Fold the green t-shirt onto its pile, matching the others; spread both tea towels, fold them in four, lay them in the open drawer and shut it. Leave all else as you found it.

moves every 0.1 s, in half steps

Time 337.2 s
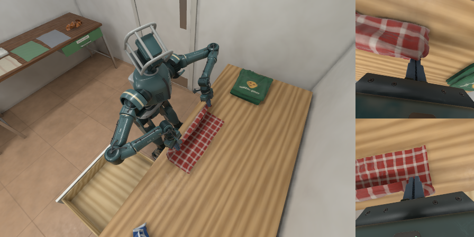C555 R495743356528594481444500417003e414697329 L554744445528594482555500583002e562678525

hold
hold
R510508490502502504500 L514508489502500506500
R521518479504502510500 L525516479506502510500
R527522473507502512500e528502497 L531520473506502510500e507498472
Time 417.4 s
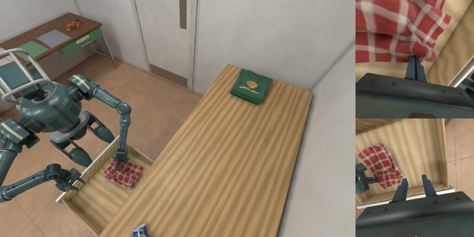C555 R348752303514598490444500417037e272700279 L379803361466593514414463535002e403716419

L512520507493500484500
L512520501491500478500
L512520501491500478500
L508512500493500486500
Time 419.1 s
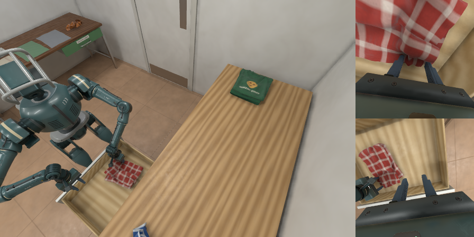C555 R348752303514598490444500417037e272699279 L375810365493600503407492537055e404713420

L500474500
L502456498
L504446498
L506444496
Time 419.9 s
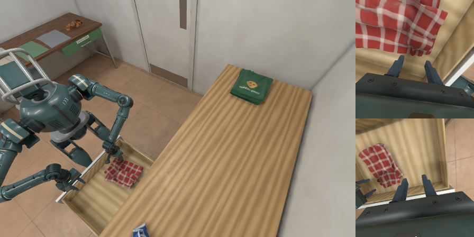C555 R348752303514598490444500417037e272700279 L378790363494600502409494541055e409701423

L522444495500510498500
L522444493498510498500
L522444493498510496500
L524444493498508496500
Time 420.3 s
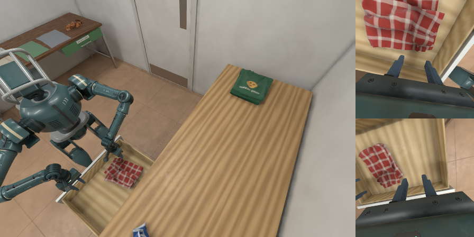C555 R348752303514598490444500417037e272699279 L383778362497600502412496547055e410694426

L522444495498508496500
L522444495498510496500e502462508
L522442493498510496500
L520448493500510498500
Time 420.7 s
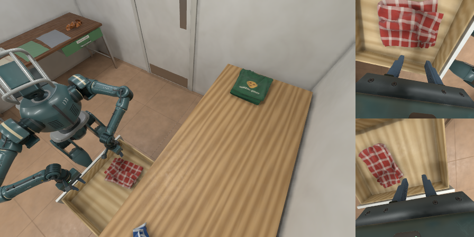C555 R348752303514598490444500417037e272700279 L388767361500600500415500553055e411686428

L514466497500506498500
hold
L500500500
hold
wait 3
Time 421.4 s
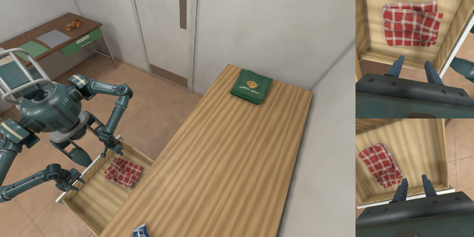C555 R348752303514598490444500417037e272700279 L390763360501600500417500555055e411684429

B500503500
B500506500
B500510500
B500513500
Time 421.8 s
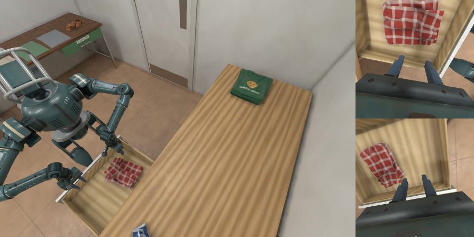C555 R350752306514598490444500417037e273700281 L391763363501600500417500555055e412684430

B500516500
B500518500
R500500500 B500521500
B499524500
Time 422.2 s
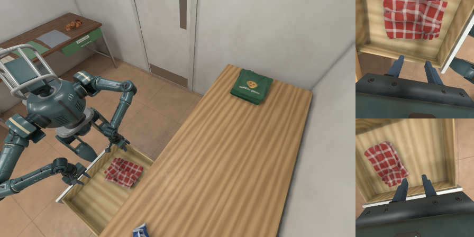C555 R354752312514598490444500417037e277700287 L395763369501600500417500555055e417684437

B499527500
B500530500
B500532500
B500534500
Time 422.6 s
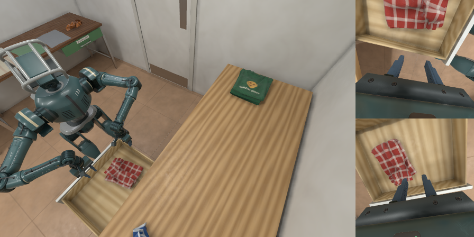C555 R361752323514598490444500417037e283700297 L402763380501600500417500555055e423684447

B499535500
B500537500
B500538500
B500539500
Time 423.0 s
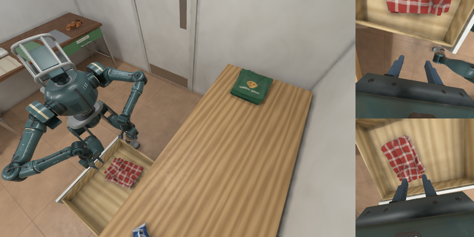C555 R370752336514598490444500417037e292700310 L411763393501600500417500555055e431684459

B499540500
B499541500
B499541500
B500541500
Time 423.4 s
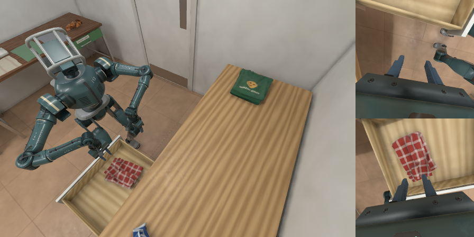C555 R379752350514598490444500417037e301700324 L420763407501600500417500555055e440684474

B500541500
B500541500
B499540500
B499540500
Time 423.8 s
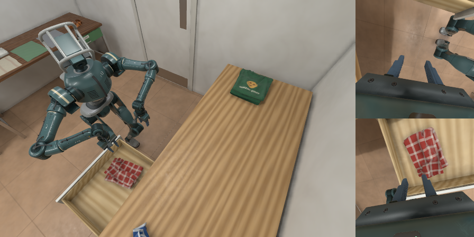C555 R388752364514598490444500417037e310700338 L429763421501600500417500555055e450684488

B500538500
B500536500
B500534500
B500534500
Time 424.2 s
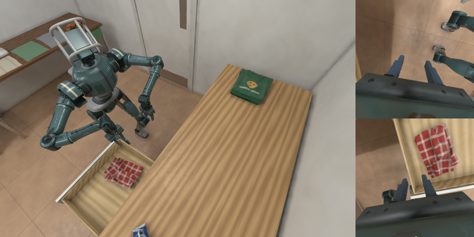C555 R396752377514598490444500417037e318700351 L437763434501600500417500555055e458684501

B500531500
B499529500
B499526499
B500523499
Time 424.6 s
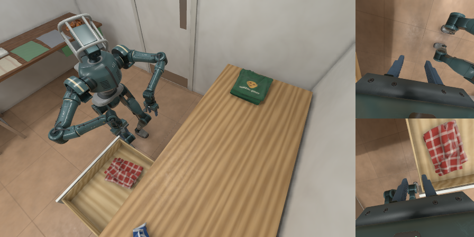C555 R402752387514598490444500417037e325700361 L444763444501600500417500555055e465684511

B500521500
B500518501
B500515500
B500512500
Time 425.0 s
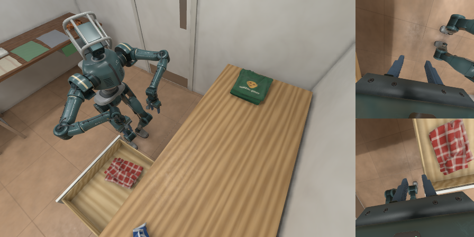C555 R406752393514598490444500417037e329700368 L448763450501600500417500555055e469684518

B500509500
B500505500
hold
B505501500
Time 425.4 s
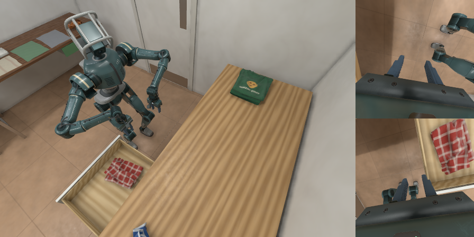C555 R408752394514598490444500417037e331700370 L449763451501600500417500555055e471684520

B513502500
B524503500
B534504500
B543506500
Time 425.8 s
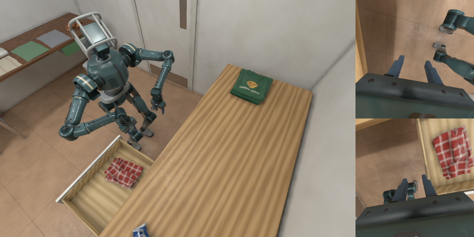C555 R417752389515598490444500417037e338700366 L458762446501600500417501555055e478684516

B551507500
B557507500
B563508499
B567509499
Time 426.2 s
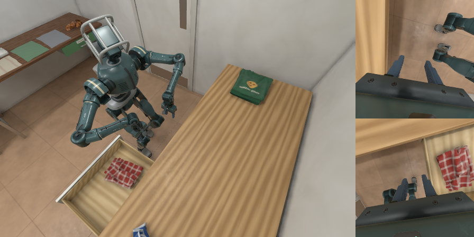C555 R436752380514598490444500417037e359700356 L477762437501600500417500555055e499684505

B570509499
B571509500
B572509500
B569509500
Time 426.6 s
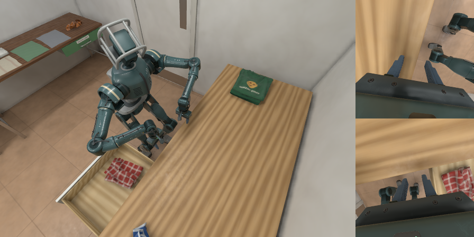C555 R466752365514599490444500417037e386700343 L507763422501600500417500555055e526684492

B565508500
B561508500
B556507500
B549506499
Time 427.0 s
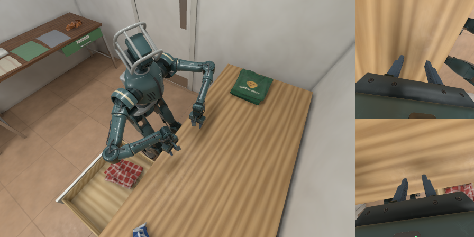C555 R488752354514599490444500417037e409700331 L530763411500600500417500555055e549684480

B541505499
B531504500
B521503500
B511501500
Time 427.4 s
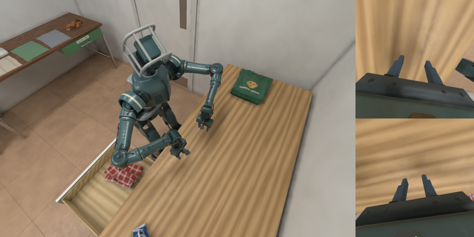C555 R499752348514599490444500417037e421700325 L541763405500600500417500556055e562684474

hold
hold
hold
hold
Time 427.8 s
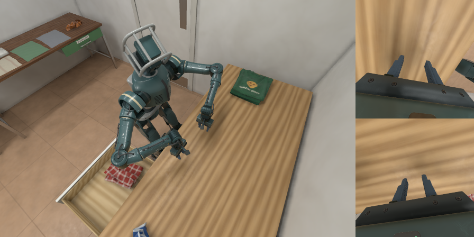C555 R499752348514598490444500417037e422700324 L540763405501600500417500556055e562684473

hold
hold
hold
R475498471500508500500
R451496440498514500500
